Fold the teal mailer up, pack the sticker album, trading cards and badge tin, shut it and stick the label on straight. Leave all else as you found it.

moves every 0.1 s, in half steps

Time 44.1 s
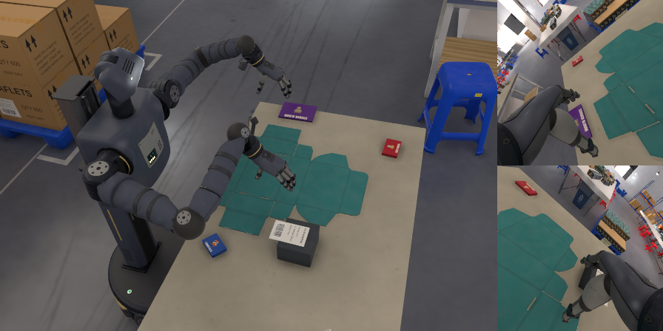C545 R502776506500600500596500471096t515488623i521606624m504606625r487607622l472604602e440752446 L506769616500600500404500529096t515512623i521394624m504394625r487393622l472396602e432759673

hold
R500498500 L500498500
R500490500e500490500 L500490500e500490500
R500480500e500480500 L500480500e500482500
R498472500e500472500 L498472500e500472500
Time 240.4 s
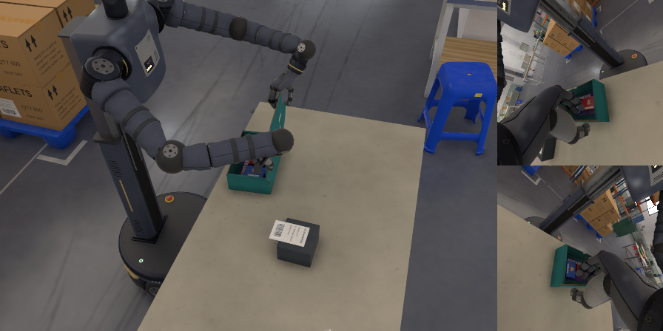C545 R494767514518596519424502565028t515526624i521569625m504569626r488570621l473572609e431716477 L514767595508596474597498523029t515475624i521431625m504431626r487431622l472428609e475720658

Rt500503500m500494499r500495500l500495500 Lt500498501m500505500r500505500l500505500
Rt500504500m500494499r500495500l500495500 L500500500t500495500i500505500m500506500r500505500l500505500
Rt500504500i500496500m500495500r500495500l500495500 Lt500494500i500506500m500506500r500505500l500505500
Ri500496500m500495500r500495500l500495500 Li500506500m500506500r500505500l500505500
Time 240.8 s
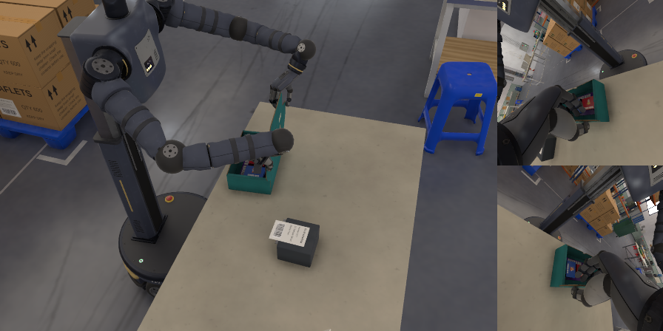C545 R494767514518596519424502565017t515531624i521563625m504562625r488563622l472566609e431716477 L514767595508596474597498523017t515470625i521438626m504438626r487438622l472435609e475720658

Rt500503500i500496500m500496500r500495500l500494500 Lt500495500i500506500m500506500r500505500l500506500
Rt500498500i500496500m500495500r500495500l500496500 Lt500501500i500506500m500506500r500505500l501500500
Rt500498500i500496500m500495500r500495500l500500499 Li500506500m500506500r500505500
Ri500496500m500495500r500495500 Li500506500m500506500r500501500
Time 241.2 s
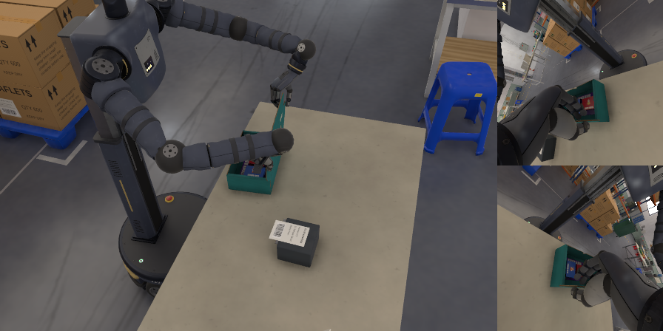C545 R494767514518596519424502565013t515529624i521558625m504556625r488558622l472563609e431716477 L514767595508596474597498523011t515471625i521445626m504445626r487442622l473436610e475720658

Ri500496500m500495500r500499500l500502500 Lt500494499i500503499m500501499r500502499l500501500
Ri500496500m500495500 Lt501484496i500505497m500502498r501503499
Ri500496500 Lt502476492i499508495m500503497
Ri500495500 Lt502477491i499508496m500505497r501504498l500502499
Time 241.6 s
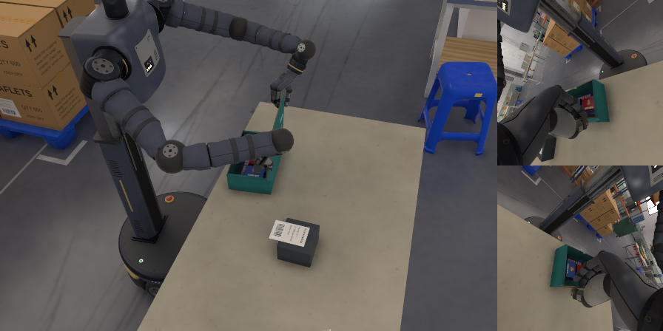C545 R494767514518596519424502565009t514528624i521554625m504551626r488558622l472564609e431716477 L514767595508596474597498523000t516463624i520451623m504446625r488442622l473438610e475720658

Rt501506499i500499499r500499499l500499500 Li500507497m501507496r501506498
Rt502515496i500496497m500497498r500498499 Lt502482493
Rt502522493i499493496m500495497r500497499l501498500 Li500507497r500505498
Rt502522493i499492497m501493496 Lm500507497
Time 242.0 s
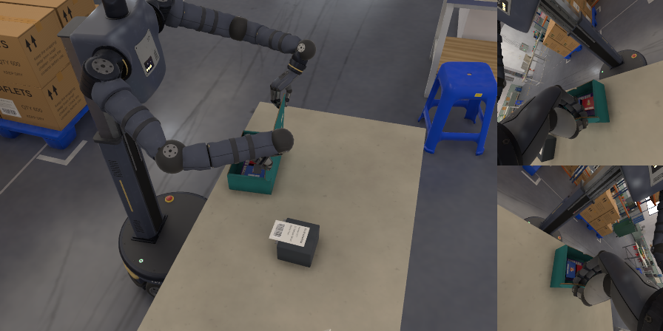C545 R494767514518596519424502565000t515535623i520548622m503552626r487557621l472563609e431716477 L514767595508596474597498523000t516463623i521451623m505446624r488443622l473439609e475720658

Rt502518494m501490495r501496499l500498500 Lt501482493
Ri500494498m501489495r501496498
Rt502518494m501488495
Rl500498500
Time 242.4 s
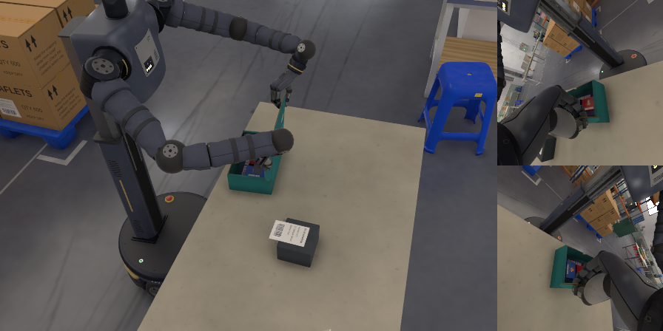C545 R494767514518596519424502565000t515535624i521547623m505551626r488556621l472561609e431716477 L514767595508596474597498523000t516463623i521451623m504447625r487443622l473439609e475720658

R500500500500502500500t502519493r500498499
hold
Ri499494498m499489494l500498500
R498502500500504500500 L498500500500496500500
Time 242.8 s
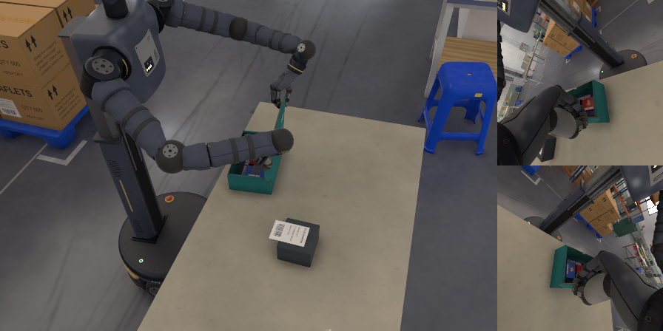C545 R494767514518596519424502565000t515535624i520547623m505551626r488556621l472559609e431716477 L514767595508596474597498523000t516463623i521451623m504447625r487443622l473439609e475720658

R491502504500516500500 L490500500500484502500
R484502509500530500500l501498499 L479500501500470502500
R479502512502536500500 L475500500500464500500
R476502515502538500500 L474502498500462500500
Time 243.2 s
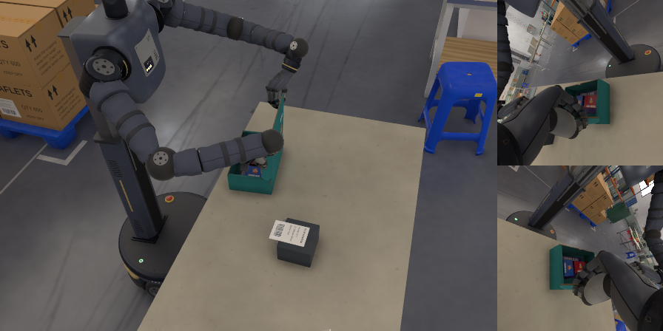C545 R491767516522596515439501579000t514534624i520546623m502551626r488555621l473558609e425718473 L510767595513596477590499543000t515463623i521451623m504447625r487443622l473439609e472723665

R478502515500540498500r500499500l499500500 L474502496498462500500
R479504518501538496500e450504468 L473502494498462498500
R479504520501538496500 L473502492497462497500
R479504520503538497500 L473502492497464497500
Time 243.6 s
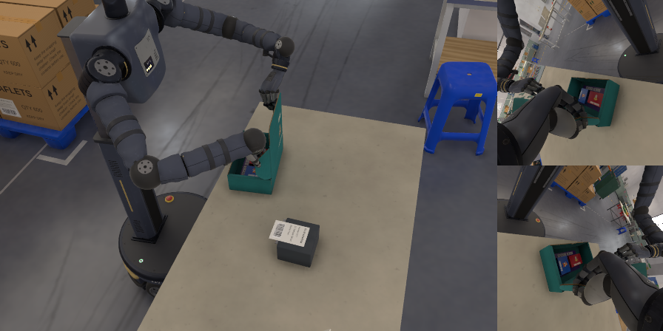C545 R486767519527596508463503593000t514535624i520546623m502551626r488555621l472558609e415720466 L504768594520596480575498566000t515463623i521451623m504447625r487443622l473439609e465727674

R481504522503538495500 L474504488497464495500e473506539
R482506525502538492500 L473504484495464493500
R482506527502536492500i500494497m503488494l501499500 L473506484495464493500
R484506527502536492500 L473506484495464495500
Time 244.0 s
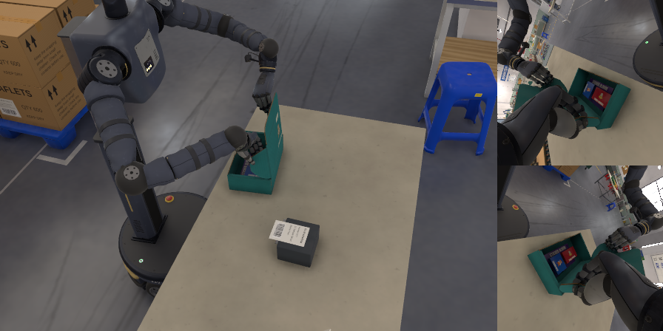C545 R483768524534594501490503599000t515535624i520547623m505550626r488555621l472558609e405721462 L499769591530594485555496584000t516463623i521451623m504447624r487444621l473439609e459729682

R488506526502536492500 L477504482493464494500
R492506525502536492500m498491495r500499500 L482504481493464494500
R494506525504534491500 L484504480493464494500
R494506525504534491500 L484506480493464494500i499509496m501507497
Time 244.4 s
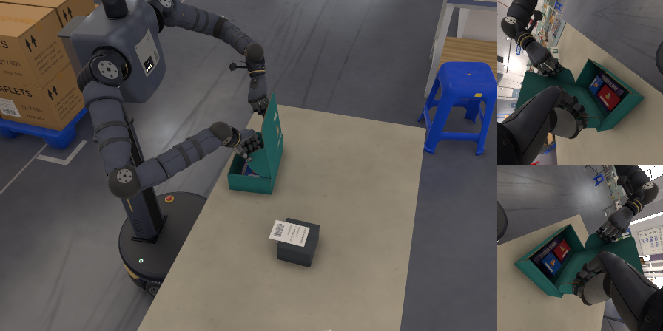C545 R481769530539592493516501599000t515535624i520547623m505549625r488554621l473557609e399722461 L495769587537592489530499595000t516463623i521450623m504448624r487445621l473439609e454732685

R495508523504534491500 L484506482492466492500
R491512521503530488500 L483510484492470488500
R482520516499520477500 L477518493490480479500
R473528512495510468500i500492496r500499500 L471526502490490471500
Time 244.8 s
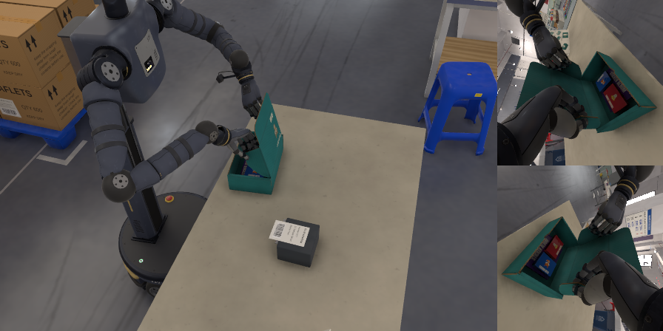C545 R479772534549586485534497594000t515535624i520547624m504549625r488554621l473557609e394727462 L491772585550586491512504599000t516463623i521451623m505449624r488446620l473439609e447738686

R469534509492506465500 L468532505492496465500
R472536508492504463500 L470534505492498463500
R472538506492500463500 L473536508492500463500
R476538505489498467500 L477536509492502465500t500482493r500500501
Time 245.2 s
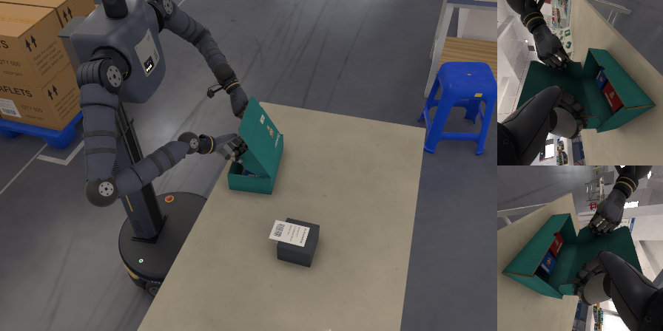C545 R473778535569569480534493594000t515535624i521547623m504549625r488553621l473557609e379735465 L485779586570570486513507599000t516463623i521451623m505448624r488446620l473439609e431744691

R495532505490498473500 L496530509495502470500
R519526506492498480500 L518524512497502477500
R535524508493496484500 L536520514500502484500r500502499
R541524507493498484500 L540522513499500485500
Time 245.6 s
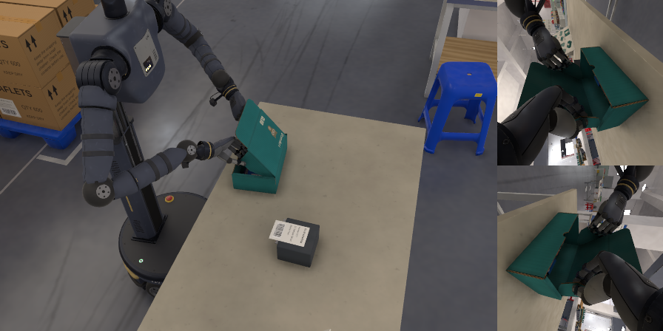C545 R476782537579558479531492595000t515535624i521547623m504548625r488553621l473557609e373742472 L488782588580558484515507599000t516463623i521451623m505448625r487445622l473439609e423746692

R525534506494498480500 L524532510496500481500
R503544505495498478500 L501542506493500478500
R491532502497500485500 L491530504495500485500
R494514499
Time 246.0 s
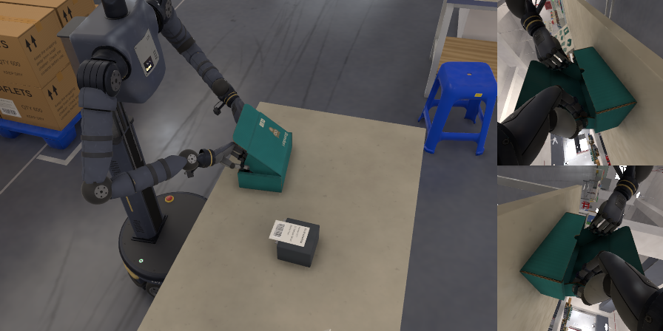C545 R478788538586546478529491595000t515535624i521547623m504549625r488553621l473557609e367750481 L490788590587546482517508598000t516463623i521451623m505448625r487446621l473439609e414751689

hold
Rt502518494i499491496r500499500
hold
hold
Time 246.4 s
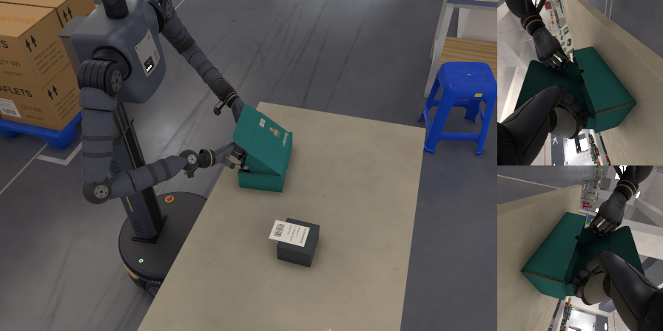C545 R478788538586546478529491595000t514535624i520547624m504549625r488552621l473557609e367750481 L491789590587546482516508598000t516463623i521451623m505448624r487446621l473439609e414751689

hold
L498500498
hold
hold
hold
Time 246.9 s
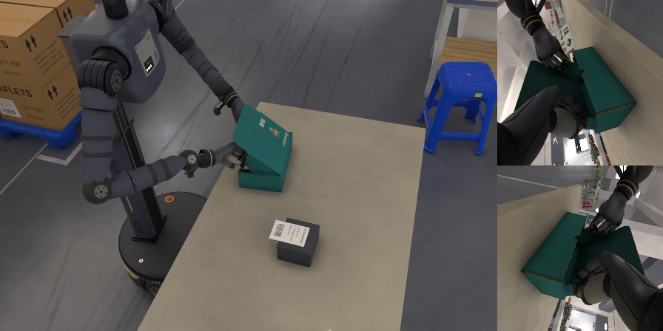C545 R478788538586546478529491595000t514535624i520547624m504549625r488552621l473557609e367750481 L491789589587546482516508598000t516463623i521451623m505449624r487446621l473439609e414751689

L500500502502502498500t500491497i499505498m500503498r500501500
L499502504505506497500t499500500i500501500m500501500r500499500
L499504504507506495500t500502500i500499500m500498500r500498500l500498500
L501504504507506495500t500502500i501497500m500497500r500497500l500497500
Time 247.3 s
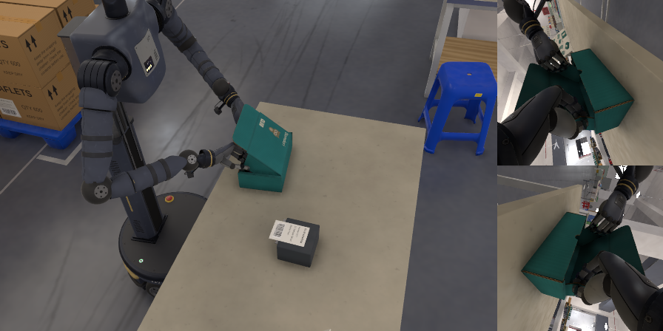C545 R478788538586546478529491595000t514535624i520547624m504549625r488552621l473557609e367750481 L490789590587544480520504598002t515465624i521449624m505447625r487445621l473438609e415750690

L501506504507506495500t500503500i500496500m500496500r500496500l500495500
Ri499491495m500492496r500499500 L497504505505506495500t500507500i500489500m500489500r500491500l500492500
L473490508i500486501m500488501r500490501
L449476515502500500500i500489501r500492501l500497500
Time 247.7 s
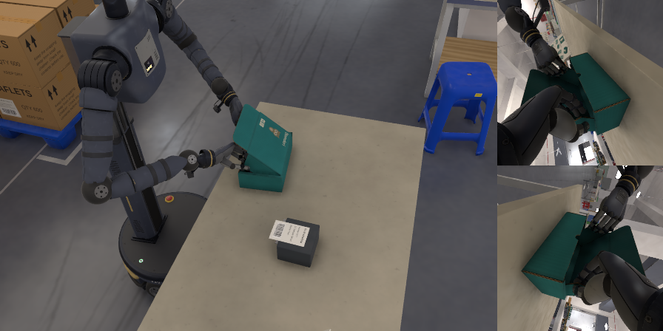C545 R478789538586546478529492595000t514535624i518547623m503549625r488551621l473557609e367750481 L487788591588543479523500597020t515471624i521437624m505436625r487436621l473430609e416748692

Ri501490495m502493496r500499500 L447474535502500509500t500502500i500494501
L459480554504500517500r500498500
L483486564506500526500t500501501
Ri502489494m501492495r500498499 L504490563507500532500t500505501i500495501m499495500r500495500l500496501
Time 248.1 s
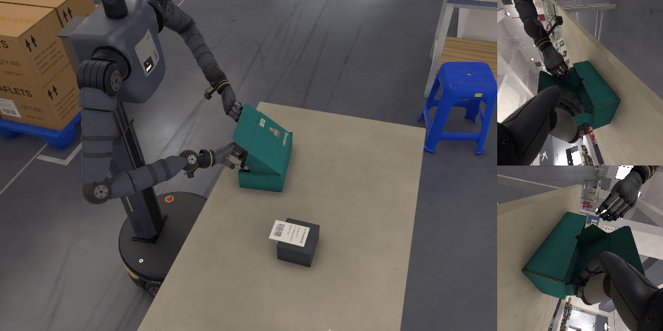C545 R478788538586546478529492595000t514535624i518547623m504549625r487551621l473557609e367750481 L479785601582554480523500597024t515473624i521434625m505434625r487433622l473431609e415737704

L518490557508498535500t500513500i500487500m499487500r500488500l500490500
L523486550510494535500t500520500i500480500m500484500r500481500l500480500
R500502500500500500500i499491496 L536476529512484527500t500525500i500475500m500479501r500475500l500479498
L548466507514474520500t500523500i500475500m500473500r500473500l500479495
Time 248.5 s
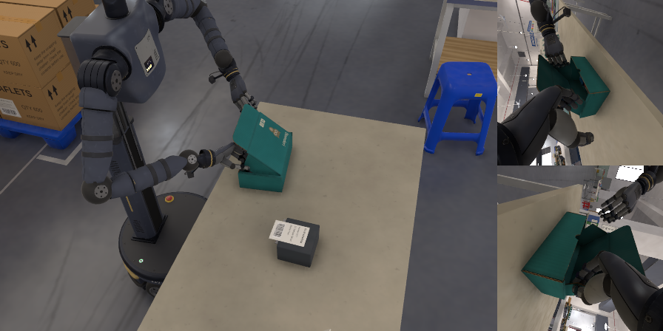C545 R478788538586546477529492595000t514534624i521547623m505548625r487551621l473557609e367750481 L484782612568573489518498598061t515492625i521414626m504417626r487414622l472411609e429721710

L553462492515470516500t500520498m500477499r500482500l500485493
Ri501489495 L558464491517468516500t500513498i500491499r500491499l500492496
L560470489515468516500i500496499r500496499l499494497
L562476488514468518500m500498500
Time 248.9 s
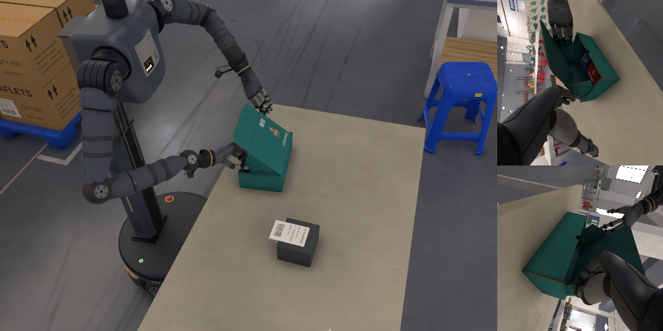C545 R478789538586546478529492595000t514534624i518547623m505548625r487551621l473557609e367750481 L497774611556581515493486599096t515513623i521395624m504394625r487395621l472398603e439727702

Ri502489494m500493496 L565480486512468517500
L565484484512468517500
L566488482512468519500
Ri500491495 L565490478510470519500
